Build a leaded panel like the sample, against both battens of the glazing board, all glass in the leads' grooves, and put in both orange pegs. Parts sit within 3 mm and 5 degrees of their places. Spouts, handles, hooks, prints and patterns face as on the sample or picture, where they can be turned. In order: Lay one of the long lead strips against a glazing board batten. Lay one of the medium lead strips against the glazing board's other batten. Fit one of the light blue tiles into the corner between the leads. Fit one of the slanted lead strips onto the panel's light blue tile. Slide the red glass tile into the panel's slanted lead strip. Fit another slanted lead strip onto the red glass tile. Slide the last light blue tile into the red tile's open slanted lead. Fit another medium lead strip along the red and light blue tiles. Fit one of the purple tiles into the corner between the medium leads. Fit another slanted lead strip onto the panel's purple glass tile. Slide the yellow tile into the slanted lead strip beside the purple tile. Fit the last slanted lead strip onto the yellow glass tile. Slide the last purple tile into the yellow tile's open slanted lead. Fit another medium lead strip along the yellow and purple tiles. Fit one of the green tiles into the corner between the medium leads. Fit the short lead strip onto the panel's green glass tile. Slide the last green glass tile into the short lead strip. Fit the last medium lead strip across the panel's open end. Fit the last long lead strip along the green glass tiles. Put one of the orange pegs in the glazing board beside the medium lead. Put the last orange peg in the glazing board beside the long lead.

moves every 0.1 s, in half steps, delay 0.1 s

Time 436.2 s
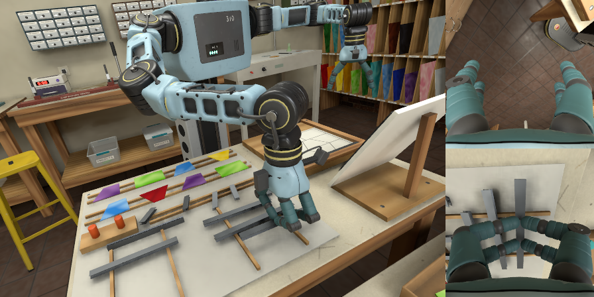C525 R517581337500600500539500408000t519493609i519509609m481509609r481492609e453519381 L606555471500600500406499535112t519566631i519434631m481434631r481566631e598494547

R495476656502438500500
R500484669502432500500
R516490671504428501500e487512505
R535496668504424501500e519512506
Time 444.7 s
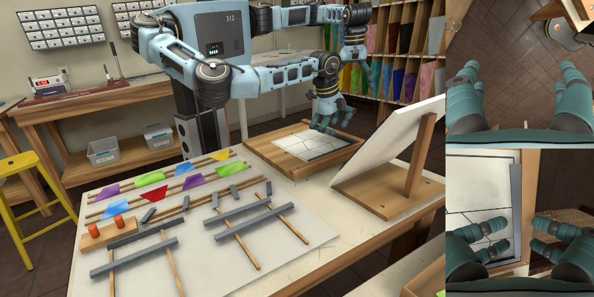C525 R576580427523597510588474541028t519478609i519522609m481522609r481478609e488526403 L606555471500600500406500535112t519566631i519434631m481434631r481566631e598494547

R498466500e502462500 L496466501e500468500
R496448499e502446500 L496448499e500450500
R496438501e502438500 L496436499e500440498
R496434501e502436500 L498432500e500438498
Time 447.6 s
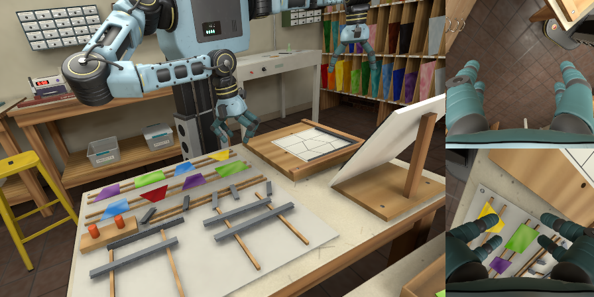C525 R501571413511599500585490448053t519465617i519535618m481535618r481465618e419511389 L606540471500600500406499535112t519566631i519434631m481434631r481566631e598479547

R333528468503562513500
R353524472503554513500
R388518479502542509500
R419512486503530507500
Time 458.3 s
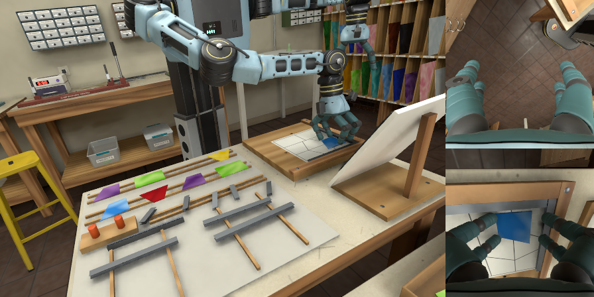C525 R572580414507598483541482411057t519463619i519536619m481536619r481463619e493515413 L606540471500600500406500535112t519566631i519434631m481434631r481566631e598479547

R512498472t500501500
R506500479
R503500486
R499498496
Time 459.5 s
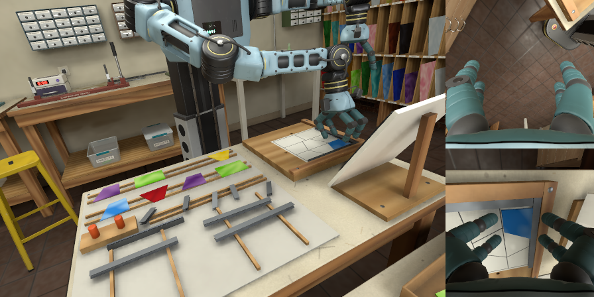C525 R574578411508598482541481411056t519464619i519536619m481536619r481464619e494514413 L606540471500600500406500535112t519566631i519434631m481434631r481566631e598479547

hold
R483496492502494500500t500509493i500491493m500491493r500509493
R469496483502490500500t500512490i500488490m500489490r500512490
R443494468505480503500m500490491r500511491
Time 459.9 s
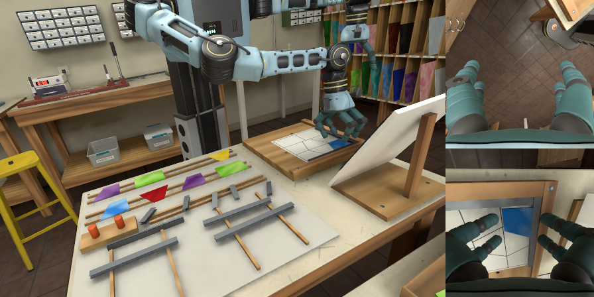C525 R573577411508598483541481411054t519465618i519535618m481535619r481465618e493514413 L606540471500600500406499535112t519566631i519434631m481434631r481566631e598479547

R419492455507472504500t500509496i500491495m500492495r500509495e425514426
R392488439511462504500t500504499i500495498m500492498r500507498e398512410
R372486429513454507500t500505500i500496499m500497499r500503499e378506406
R357486422517450508500i500496499m500496499r500504499e365498411
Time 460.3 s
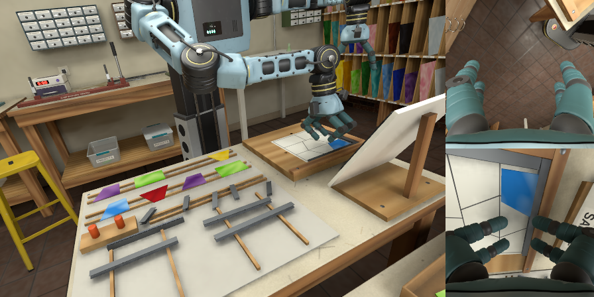C525 R561576404509599488556485418028t519478609i519522609m481522610r481478610e482516402 L606540471500600500406499535112t519566631i519434631m481434631r481566631e598479547

R349488418517446508500t500502499i500497498m500497498r500503498
R348490416517446508500t500501500i500499500m500499500r500501500
R348492416516444509500i500499500m500499500r500501500
R348496414516444509500
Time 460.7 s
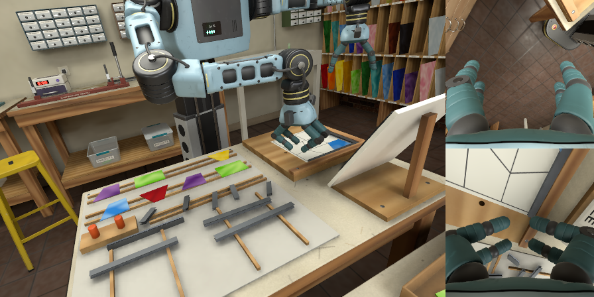C525 R537574391508600499577493437023t519481609i519520608m481520609r481481609e460516389 L606540471500600500406499535112t519566631i519434631m481434631r481566631e598479547

R348498414516444509500
R348502414516446509500
R348506416517446508500
R350508416517446508500
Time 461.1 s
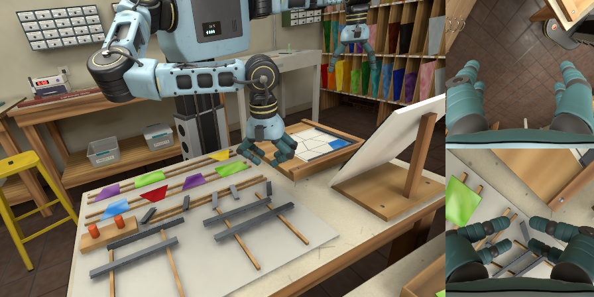C525 R514574378502600509593502463022t519481609i519519609m481519609r481481609e439511384 L606540471500600500406499535112t519566631i519434631m481434631r481566631e598479547

R353510419517446508500
R368510426515452507500e443466499
R390514439513458507500
R423520458
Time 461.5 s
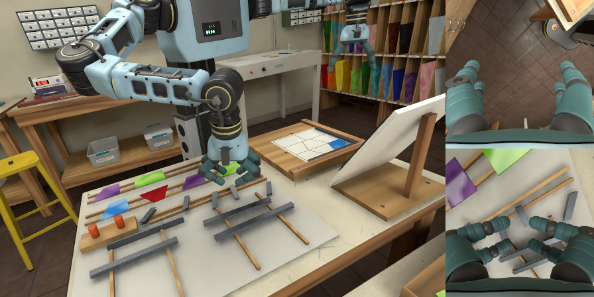C525 R491576366495598517599507490022t519481609i519519609m481519609r481481609e425506384 L606540471500600500406500535112t519566631i519434631m481434631r481566631e598479547

R456526477504484503500
R478522489
hold
hold
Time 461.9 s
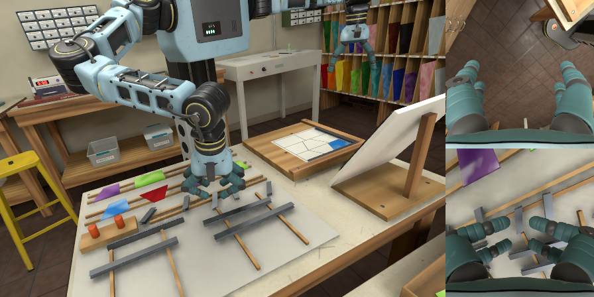C525 R484580361492598520600509500022t519481609i519519609m481519609r481481609e422504384 L606540471500600500406500535112t519566631i519434631m481434631r481566631e598479547

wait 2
R500500502
hold
R499506504500498500500
R498518508500496500500
R496530509500494498500
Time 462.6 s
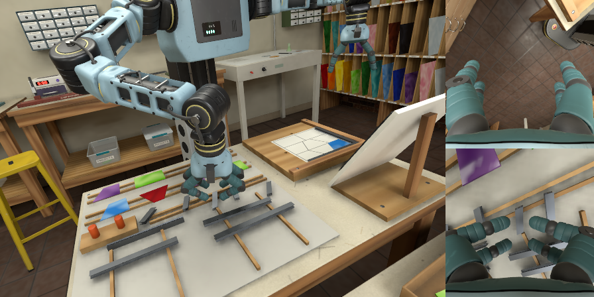C525 R483580361491598519600509500022t519481609i519519609m481519609r481481609e423504384 L606540471500600500406500535112t519566631i519434631m481434631r481566631e598479547

R496534509
R494528507
R497518505
R497508504
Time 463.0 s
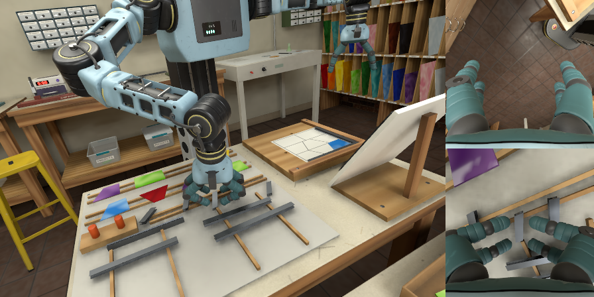C525 R483585363491598519600508503022t519481609i519519609m481519609r481481609e423506385 L606540471500600500406500535112t519566631i519434631m481434631r481566631e598479547

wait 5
R500498502
hold
hold
R500500502t500505500i500496500m500495500r500505500
hold
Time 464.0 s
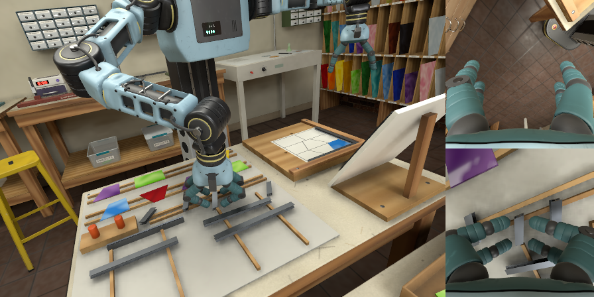C525 R483586363492598519600508503022t519481609i519519609m481519609r481481609e423507385 L606540471500600500406500535112t519566631i519434631m481434631r481566631e598479547

Rt500505500i500496500m500495500
Rt500505500i500496500m500495500r500505500
Rt500505500i500496500m500495500r500505500
Rt500505500i500496500m500495500r500505500
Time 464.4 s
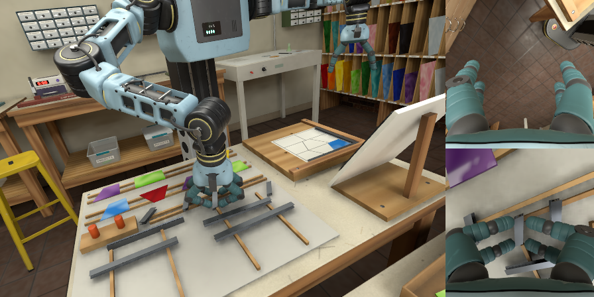C525 R483586363492598519600508503012t519487609i519515609m481514609r481486609e423507385 L606540471500600500406500535112t519566631i519434631m481434631r481566631e598479547

Rt500505500i500496500m500495500r500505500
Rt500500499i500499500m500499499r500501500
Rt500501498i500498498m500497497r500502498
Rt500501498i500498498m500497497r500502497
